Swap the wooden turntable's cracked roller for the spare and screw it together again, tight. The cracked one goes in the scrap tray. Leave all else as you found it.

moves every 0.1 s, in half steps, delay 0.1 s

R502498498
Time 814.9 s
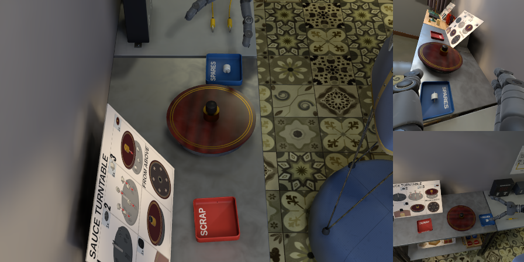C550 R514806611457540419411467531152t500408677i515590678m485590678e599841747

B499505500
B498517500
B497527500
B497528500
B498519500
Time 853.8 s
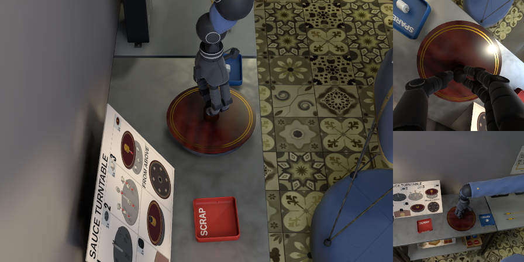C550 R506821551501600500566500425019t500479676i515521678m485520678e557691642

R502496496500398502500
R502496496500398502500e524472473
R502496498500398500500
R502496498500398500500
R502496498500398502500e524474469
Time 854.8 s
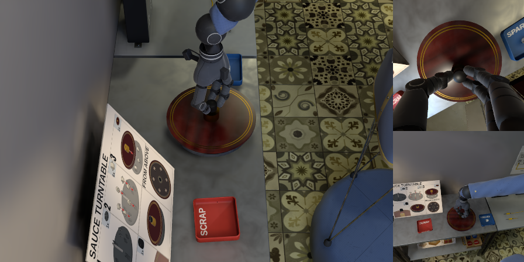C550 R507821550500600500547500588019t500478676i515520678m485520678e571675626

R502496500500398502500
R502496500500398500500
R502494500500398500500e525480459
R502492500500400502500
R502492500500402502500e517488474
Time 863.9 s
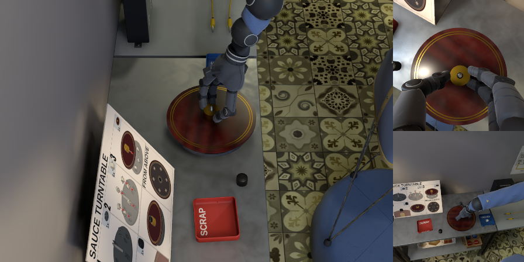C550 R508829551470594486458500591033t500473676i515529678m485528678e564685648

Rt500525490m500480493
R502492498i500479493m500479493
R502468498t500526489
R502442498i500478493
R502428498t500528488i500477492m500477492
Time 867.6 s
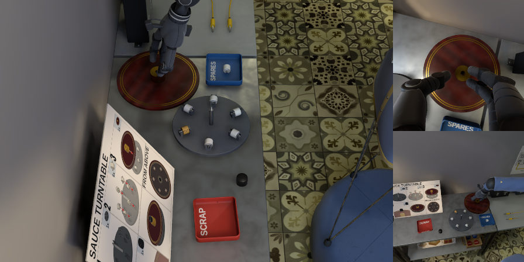C550 R472825592469595494483500598029t500475675i515527677m485526677e561700676

R533474412503488494500t500496501i500501501m500501501
R536484408501490494500
R538486408501490496500i500506502
R540486408501488496500e487490442
R540486406501488494500e488490438
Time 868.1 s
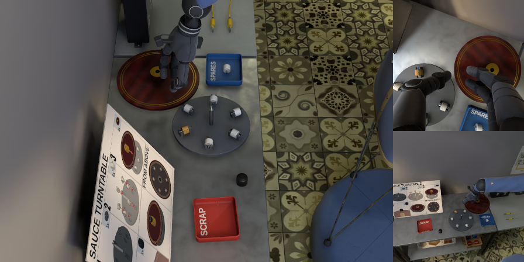C550 R482821568473596493473499596033t500472676i515527678m485527678e558695661

R538486406501488494500e485494440
R536492408501488494500e483498441
R533508415499488496500e480506447
R529524429499488496500e475516457
R519536458
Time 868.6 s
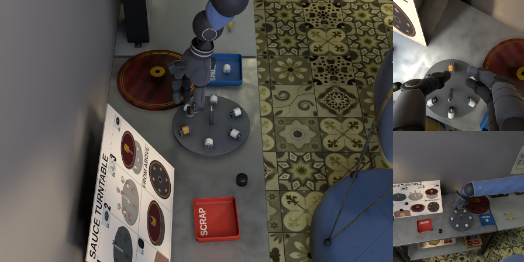C550 R491822546479597491462500593033t500472676i515527678m485527678e554694645

R508538485500496498500
R502524500
R502506500498498500500
R502498498
hold
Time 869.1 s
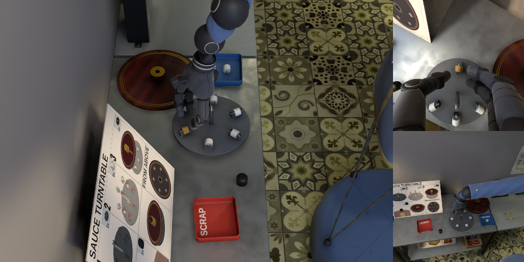C550 R492827544480597490460501592033t500471676i515527678m485527678e551698644

hold
hold
R497520496
R491540493502500500500
R489544493
R493534495t500503500i500496500m500496500
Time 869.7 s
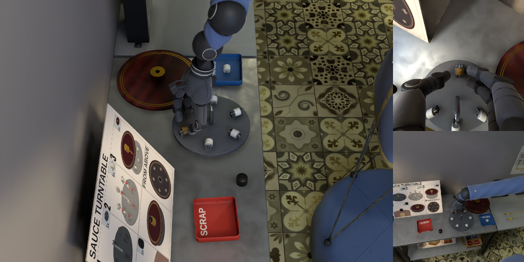C550 R490834543480598491460500592033t500471676i515527678m485527678e548702641

R498520498t500504500i500495500m500495500
R500508498i500495500
Rt500504500i500495500m500495500
Rt500504500i500495500
Rt500504500i500495500m500496500
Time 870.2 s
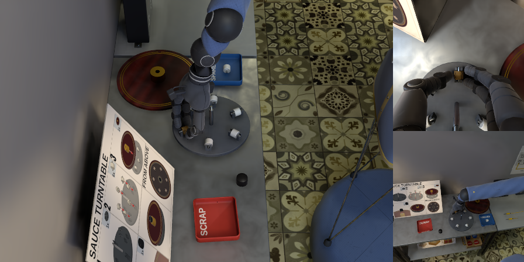C550 R490837543480598491460500592021t500477676i515521678m485521678e546703641

Rt500504500i500495500m500496500
Rt500504501i500495500m500496501
Rt500499500i500500499m500496500
Ri500500499m500496500
Rt500504498i500496498m500498499
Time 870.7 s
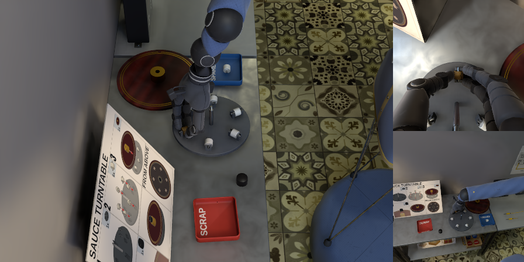C550 R490837543480598491460500592018t500478677i515518678m485518678e546703641

R502502496t500509497i500493498m500496498
Rt500512496i500490497m500493497
Rt500510497
R502498498
R502492498
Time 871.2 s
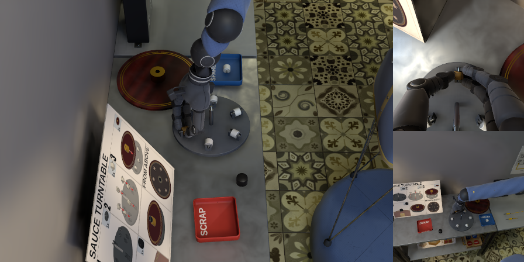C550 R490837543480598491460500592014t500481676i515517678m485518677e546703641

R502486498
R502476496
R503450494498498502500e518476504
R504430486498494502500
R514438451498490504500t500507497m500496499
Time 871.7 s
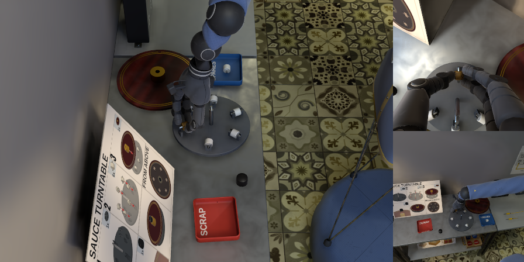C550 R490827542479597489458501591013t500481676i515517678m485516677e550698642

R521462414496486503500t500505498i500493498m500498500
R526484392496486503500t500506498m500497500
R526494390495488505500
R530498391497488506500m500497499e493504427
R528498393495488505500e495504425
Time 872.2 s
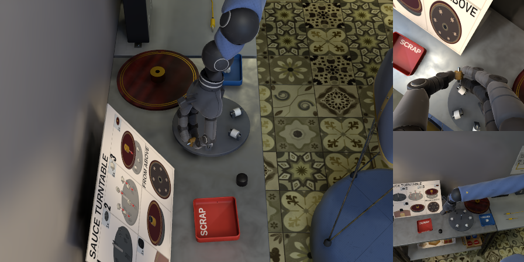C550 R497823515477596484447502585013t500481676i515517678m485516678e550697626

R528498393495488505500e495510427
R528498393495486505500e493514429
R528500391495486505500m500498499e495514425
R528500393495488507500
R529504395495488507500t500508497i500492497m500497499
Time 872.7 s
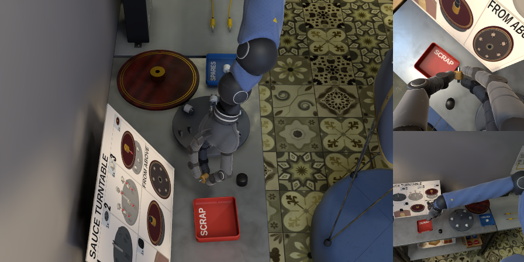C550 R504823486475594478438502578013t500481676i515517678m485516677e550698604

R526508403495488507500t500509497i500491497m500496499
R518524434495490505500
R508534469m500495499
R503524494498498502500i500490497
Rt500507497i500491497m500496498
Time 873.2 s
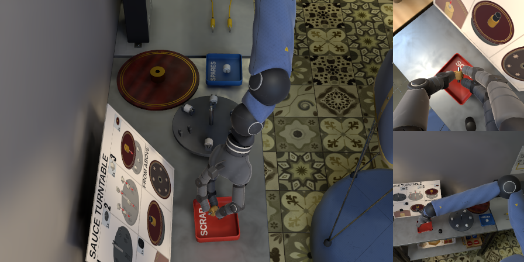C550 R508829471473593474432501574013t500481676i515517678m485516678e549704593

Rt500506498i500493498m500498499
hold
hold
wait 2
R500498500
hold
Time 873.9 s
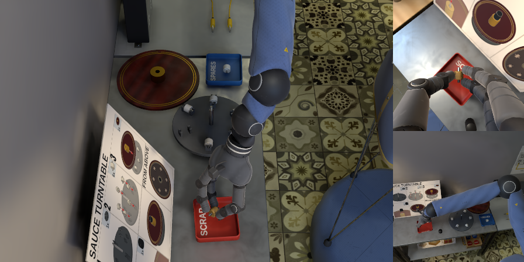C550 R508829471473593473432501573013t500481676i515517678m485516677e549704593

hold
hold
R507522511
R512546518
R508548513
R503536504
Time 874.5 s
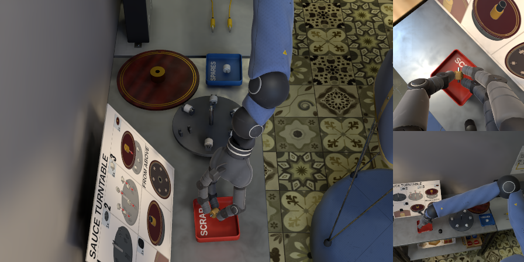C550 R509836474473593473432501573013t500481676i515517678m485516677e546707594

R504518501
Rt500505498i500494498m500499500
Rt500502499i500498499
R500496500t500499500i500501500m500501500
R500496500t500498500i500502500m500502500
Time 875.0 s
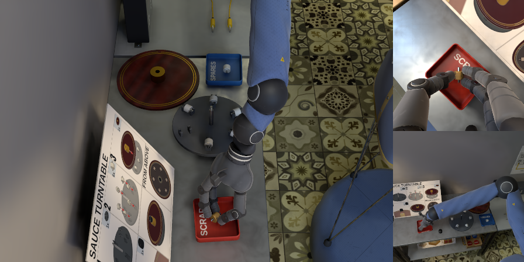C550 R509839474473593473432501573014t500480677i515517678m485517678e546708593

Rt500497500i500503500m500504500
Rt500492500i500509500m500508500
Rm500508500
hold
R502494500
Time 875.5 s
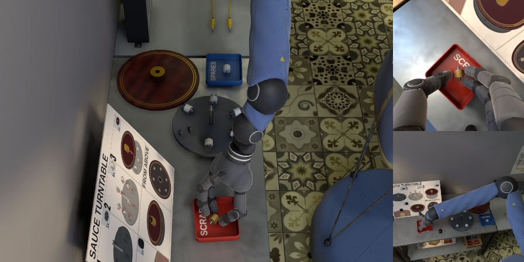C550 R509839474473593473432501573029t500473677i515525678m485524678e546708593

R502466500500504498500
R503434504499512494500t500499500i500501499m500502500
R510430535496530487500e511470544
R517448575494546483500i500501500
R522464598492552481500
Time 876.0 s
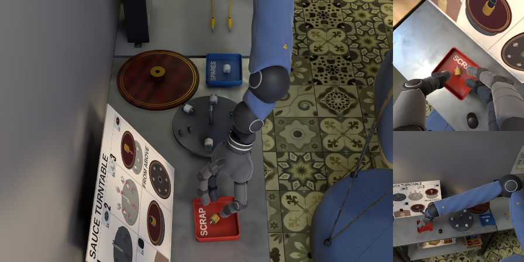C550 R510828479475594476445507583033t500471677i515527678m485527678e548702603

R525478606495552479500
R527486608495552479500
R527488608496552481500e498500596
R525486608498550484500e505498591
R525488606498550484500e507502592
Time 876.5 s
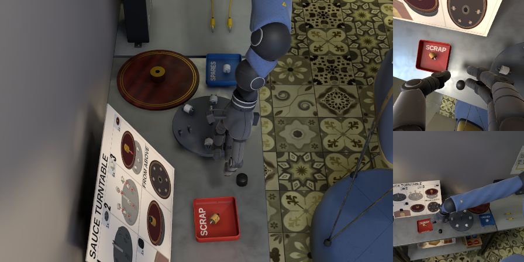C550 R516822508480596480492519598034t500471677i515528678m485528678e547701630

R521492607498552482500e506506594
R518494609500552482500
R516496609500552484500
R514498609500552486500
R510500608502552486500e519510587
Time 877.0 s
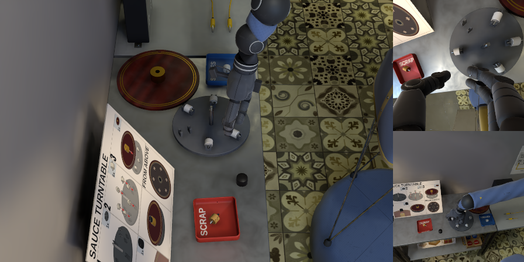C550 R521820538486598485541519589034t500471677i515528678m485528678e550704657

R509502608502552486500e522510581
R506504610504552486500e524514584
R502508611504552486500e524520582
R500510609503552488500e526520580
R498510609503552488500e527522576
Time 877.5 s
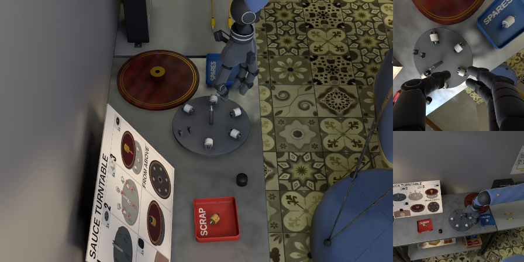C550 R522821568492599491580512559034t500471677i515528678m485528678e557707680

R498510609505552489500e529522572
R498512609507554491500e530522568
R497512606507556491500e530520564
R497516600507558491500e534506551
R499524572507542493500e527490526
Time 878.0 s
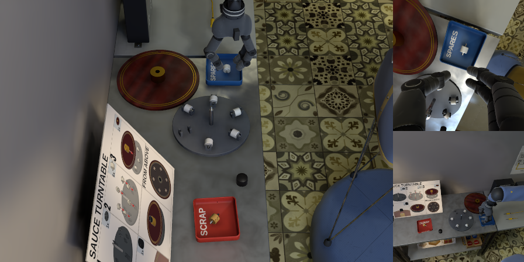C550 R520825598498600497599502512034t500471677i515528678m485528678e566711698

R501530538504522497500e511496509
R500520514
R501508504502502500500
hold
hold
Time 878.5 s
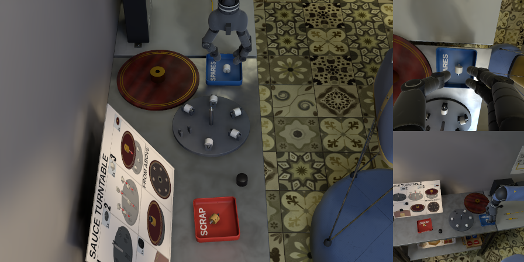C550 R520830607500600500600500496034t500471677i515528678m485528678e568711700

hold
hold
R501498496
R501496494
hold
hold
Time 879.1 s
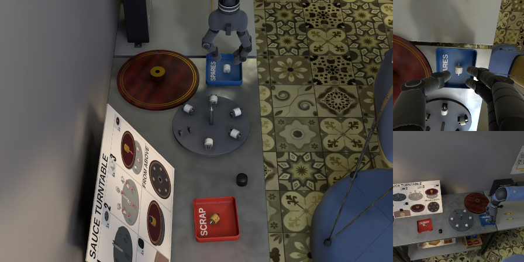C550 R520830606500600500600500496034t500471677i515528678m485528678e567711699

hold
R502522496500498500500
R503544494500496500500
R501548494502496500500
R501536496t500504500i500496500m500497500e482520498
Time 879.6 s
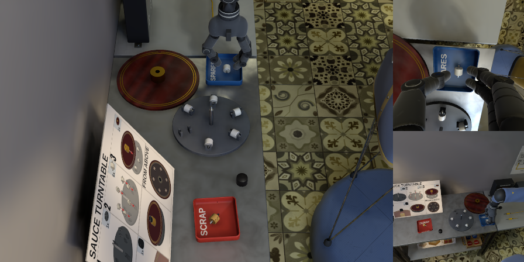C550 R520837606500600500600500498034t500471677i515528678m485528678e564715698

R502520498t500505500i500495500m500496500e492512501
R502510498t500505500i500495500m500496500e497508506
Rt500505500i500495500m500496500
R502500498t500505500i500495500m500496501
Rt500505500i500495500
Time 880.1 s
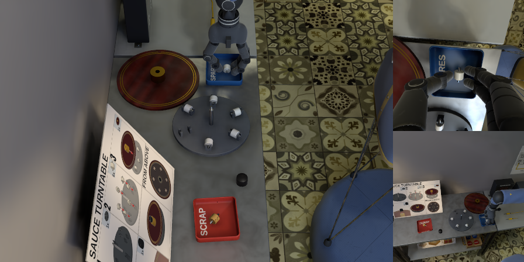C550 R520841605500600500600500498021t500478677i515521678m485522678e562716698

Rt500505500i500495500m500495500
Rt500499500i500499500m500494500
Rt500499500m500494500
Rm500495500
Rm500494500
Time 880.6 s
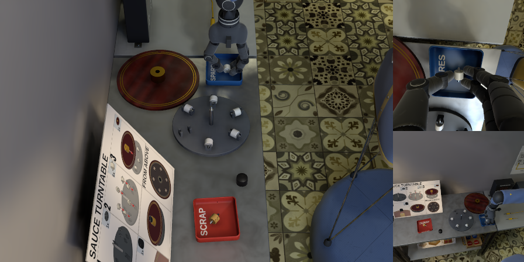C550 R520841605500600501600500498016t500479677i515520679m485516679e562716698

Rm500494500
Rm500494500
Rt500502499i500498499m500498499
R500496498t500506498i500496498m500497498
R500492498t500509497i500494498m500495497
